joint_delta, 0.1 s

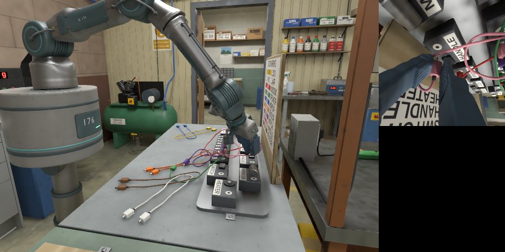R joints 8 72 70 60 38 -101, 769 30 953, 32 49 -81, -72 69 13, 16. Torso joints 411. Base. Camera 735 -749 1237, -22 94 -25, 97 22 -2

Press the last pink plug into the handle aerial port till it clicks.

R505503526596486394485 B500500500
